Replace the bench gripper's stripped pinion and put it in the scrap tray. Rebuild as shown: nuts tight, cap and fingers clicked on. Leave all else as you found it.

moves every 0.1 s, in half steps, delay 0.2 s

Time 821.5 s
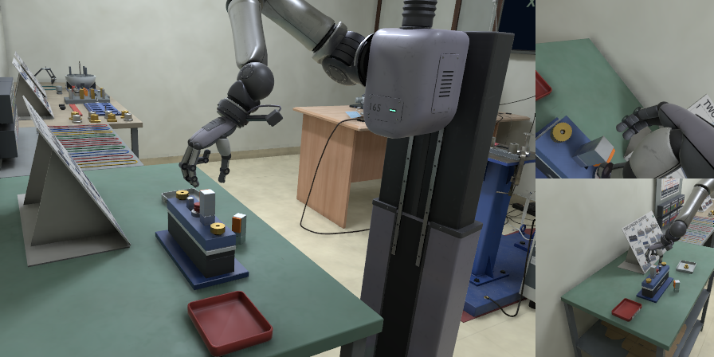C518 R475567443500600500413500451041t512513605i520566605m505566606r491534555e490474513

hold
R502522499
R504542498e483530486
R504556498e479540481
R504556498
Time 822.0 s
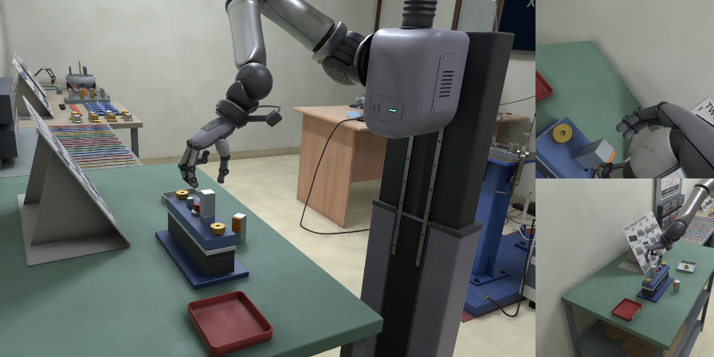C518 R475568443500600500413500451041t512513605i520566605m505566606r491534555e489476512

R502540499
hold
hold
hold
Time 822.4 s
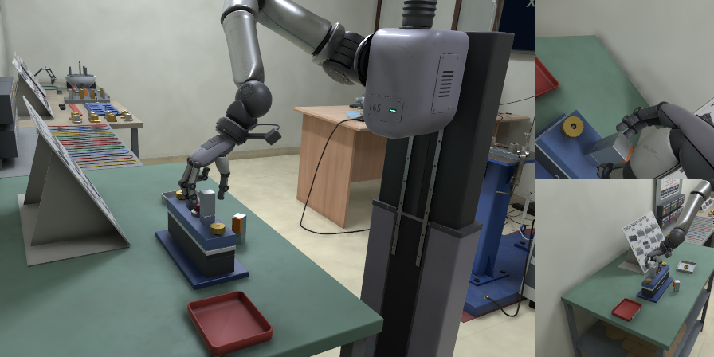C518 R475577443500600500413500451041t512513605i520566605m505566606r491534555e486481509

hold
Rt500505500i500496500m500495500
Ri500495500m500494500
Rt500505500i500495500m500494500
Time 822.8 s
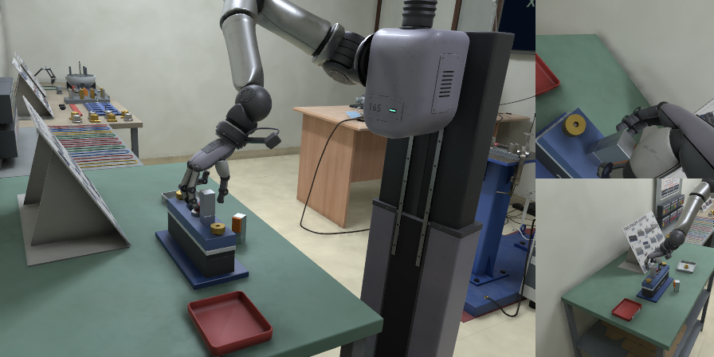C518 R475577443500600500413500451039t513513605i520565605m505565606r491534555e486481509

Rt500505500i500495500m500494500
Rt500504500i500495500m500494500
Rt500505500i500495500m500494500
Rt500505500i500495500m500494500
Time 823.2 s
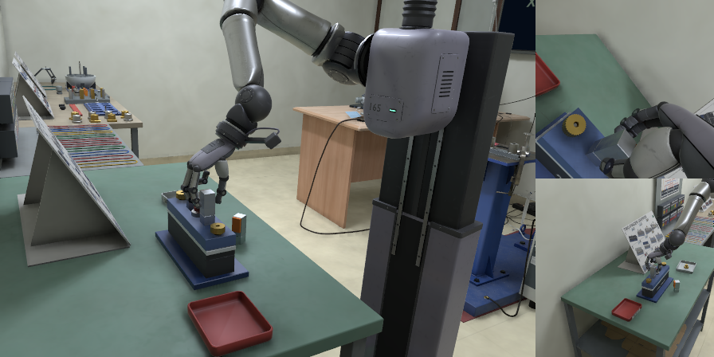C518 R475577443500600500413500451024t513520605i520557605m505556606r491534555e486481509

Rt500505500i500495500m500499500
Rt500500499i500495500m500500499
Rt501510497i499496498m500493497
Rt503529488i497487495m499483493r500500498
Rt506543475i496479490m499477488
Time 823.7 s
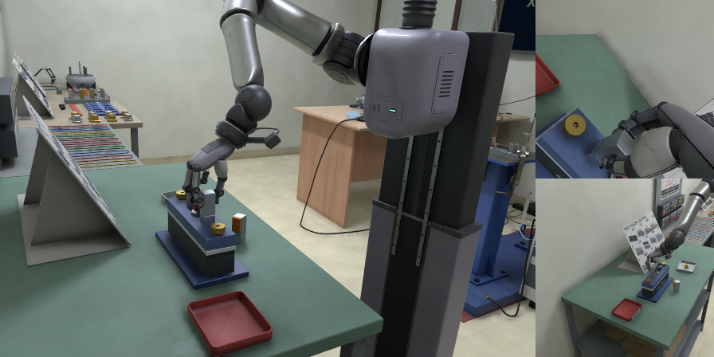C518 R475577443500600500413500451020t513522605i521554606m505555606r491534555e486481509

Rt507546470i497476489m498476486r500500498
R503494501t507544471r500500498
R503490501i500475488r500500498
R503484501r500500498
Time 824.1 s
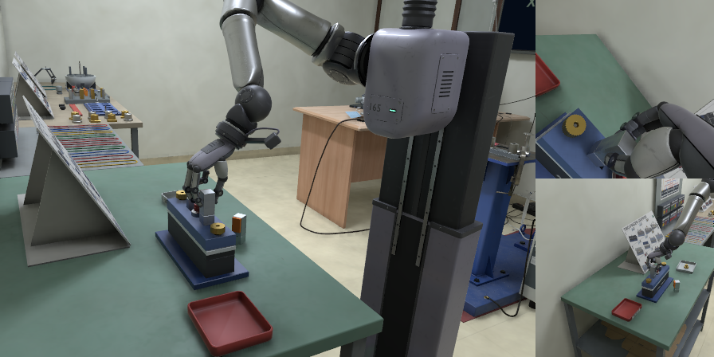C518 R475577443500600500413500451015t512525604i517553605m505553605r492534553e486481509

R504482498m498475485r500500498
R504478498
R504480500i497476488r500500498
hold
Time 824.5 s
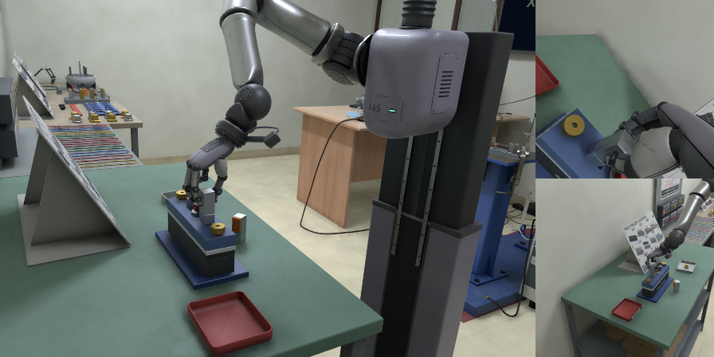C518 R475575443500600500413500451015t513525604i519553605m506553605r492534550e487480510

hold
Ri496477489r500501498
hold
hold
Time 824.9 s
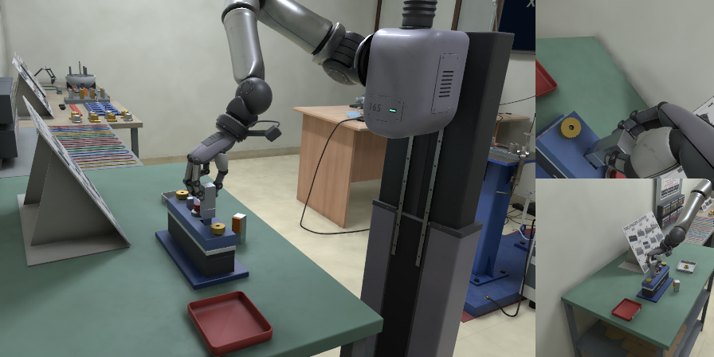C518 R475574443500600500413500451015t512525604i520553605m506553605r492534548e487479510

R504484498t506539477i498479491m498478488r500501499
R506472499t504533483i499483493m499481490
R519468503500506500500t503527488i499486495m499484492
R536478508500516500500t502524490i499488496m499486493
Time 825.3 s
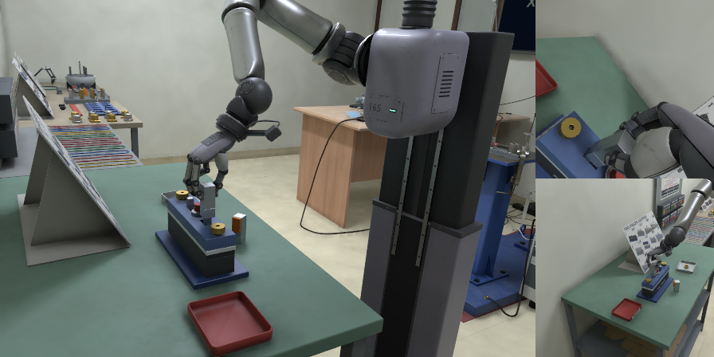C518 R475572443500600500413500451016t513525604i519553605m505553605r491536547e488478511

R559502516500526500500t501522492i500489497m501487495
R578526519502534499500t501521493i499490497m499488495
R590554523502540499500t501520493i499491497m500489495
R594574523502542499500t501519494i499492497e492552410
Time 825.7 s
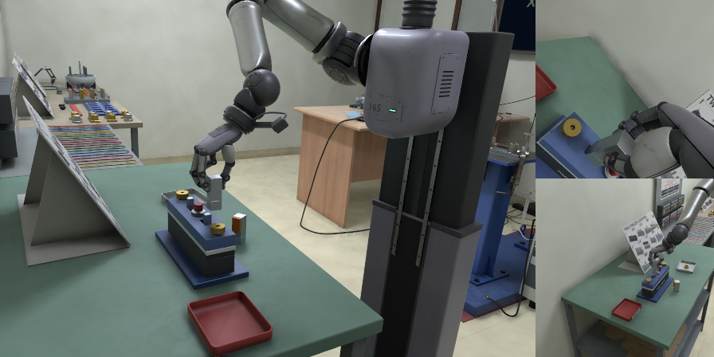C518 R482571445500600499408500461017t512524604i520553605m505553606r491536547e489476509

R587590521501540502500t501518494m500490495
R576598520501534502500i499493498m499490496
R556596513500524500500
R539588510500516500500t501518495
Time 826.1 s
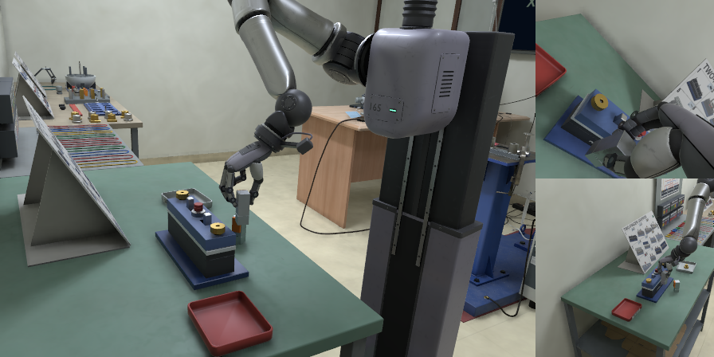C518 R494582448500600500402500479017t512523604i520553605m506553605r491536547e488485494

R522572506t501517495
R510558504
R505540502
R503526501
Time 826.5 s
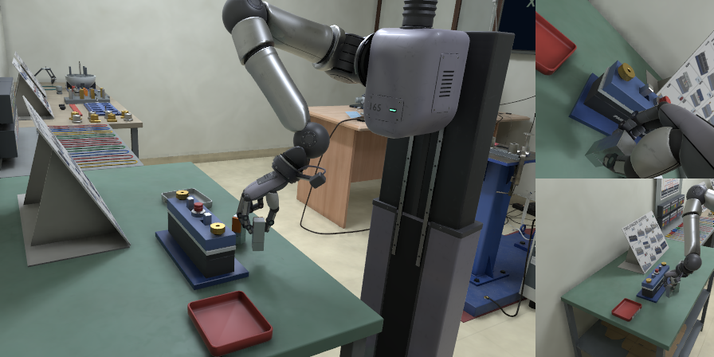C518 R500596450500600500401500488017t512523604i520553605m505553606r491536547e488496485

R502514499
hold
hold
hold
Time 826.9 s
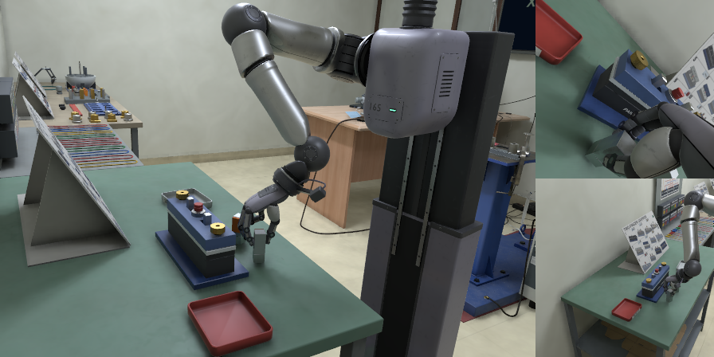C518 R500600450500600500401500488017t512523604i520553605m505553606r491536547e488499484

Rt501513496i500495498m500493497
R502498499t500504499i500498499m500498499
Rt500499500i500501500m500501500
Rt500498500i500502500m500502500
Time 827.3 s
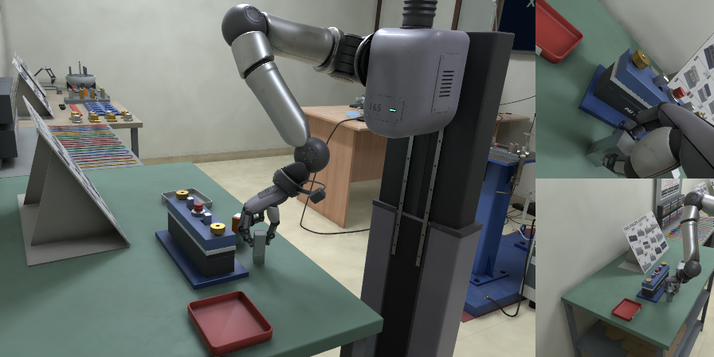C518 R500600450500600500401500488019t512522604i520553605m505554606r491536547e488499484

Rt500497500i500503500m500503500
Rt500496500i500504500m500504500
Rt500491500i500510501m500511500r500499504
Rt500493500i500509500r500498505
Rr500498507
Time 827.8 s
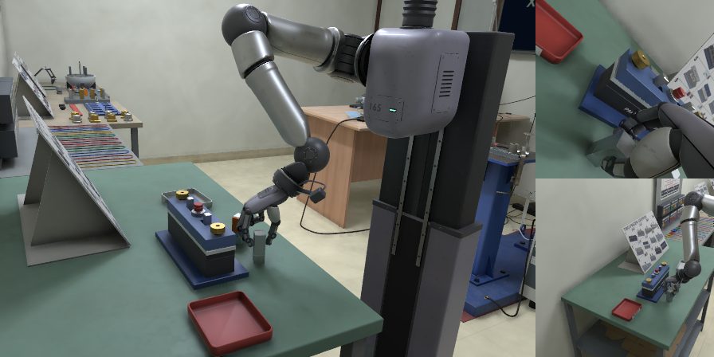C518 R500600450500600500401500488030t512517605i520559605m505559606r492536547e488499484

hold
R502490499m500500499r500500503
R503468501r500500502
R502448499
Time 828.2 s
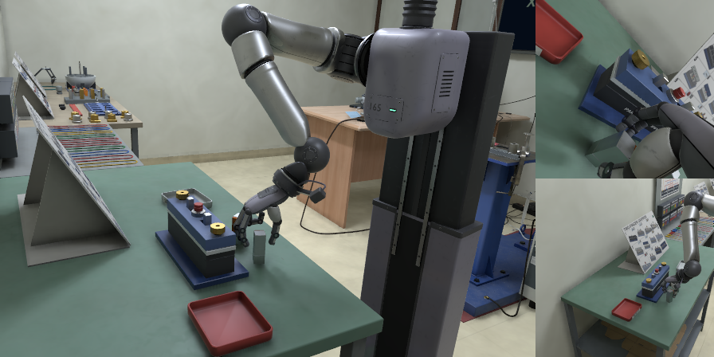C518 R500600450500600500401500488041t512513604i520565605m505566606r492534554e488499484

R502436499e499454529
R502442499
R502460499
hold
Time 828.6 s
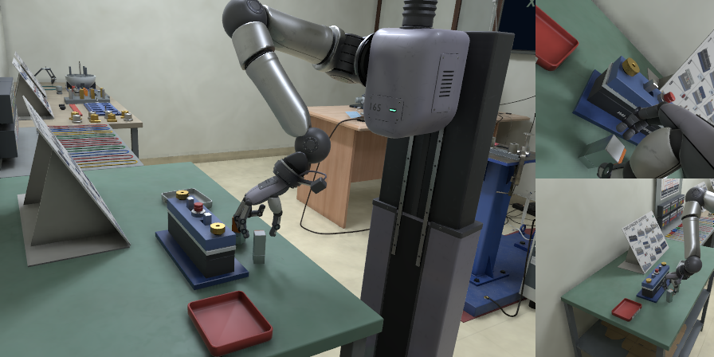C518 R500593450500600500401500488041t512513604i520565605m505566605r492534555e488492488

R502492499
hold
hold
Ri500501500
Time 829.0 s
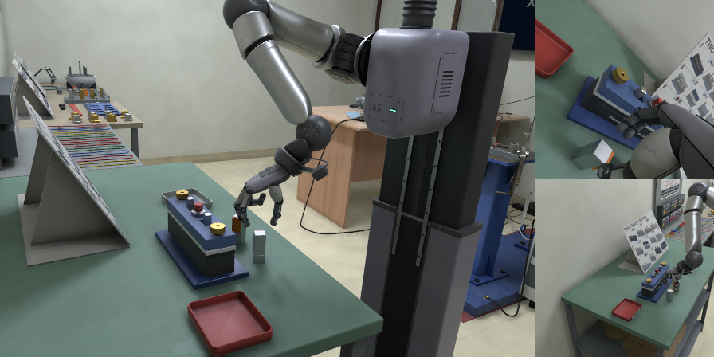C518 R500589450500600500401500488041t512513604i520565605m505566605r492534555e488491489

Rt500496501i498506502m499493497
Rt500488501i496514501m499482487
Rt501481499i495519499m499474471
Rt501482498i495517497m500479463
Ri496510498m501489475
Rt500494499
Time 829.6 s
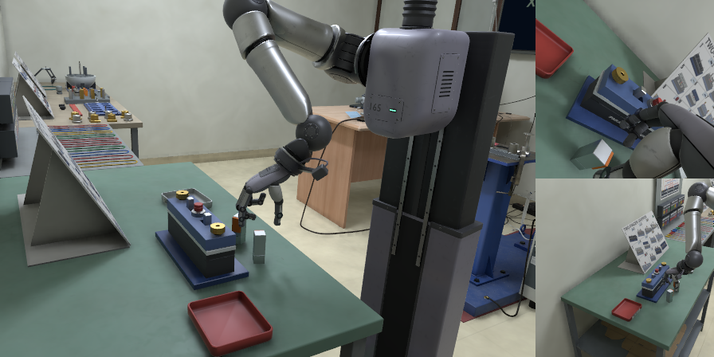C518 R500589450500600500401500488051t513499605i516582606m504542584r492534555e488491489

Rm501500495
hold
R498494501t500508500i500494501
R486484502500494500500t500511497i500488495
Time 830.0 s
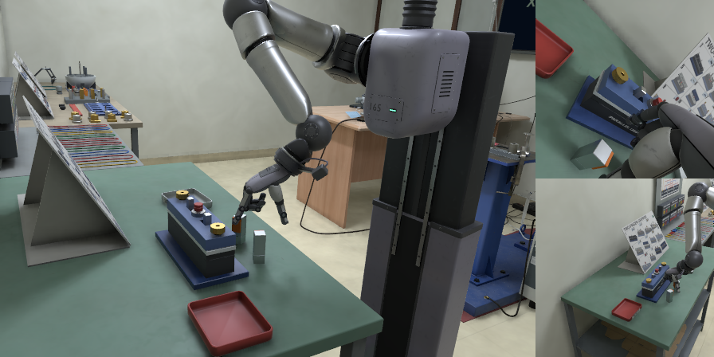C518 R500589450500600500401500488060t513490603i513588604m505537564r492534555e488491489

R465472504500488500500t500512494i500488491
R440464506500478500500t500513487i500491488
R417460509498468501500t500512489i500492489
R401460512500462500500t500511492i500490494
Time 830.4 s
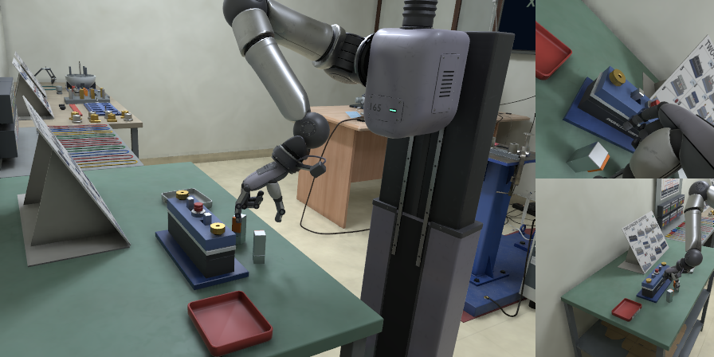C518 R496586450500600500401500483038t513504598i513572597m506537563r492534555e487487494

R394464512500460500500t501510497i501490497
R399470513500462500500t501505499i501495499
R411478510500466500500i501495500
R428490509499472503500
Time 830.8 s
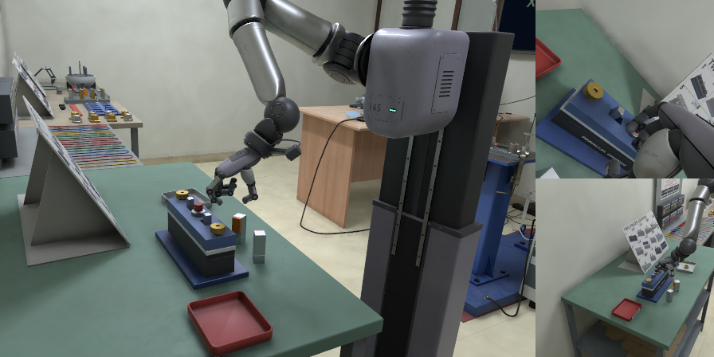C518 R482581452500600500406500466021t514516590i514562591m506537563r492534555e487481509

R446498506499478503500
Rt500502500
R486502502500494500500i500499500
Rt500502500
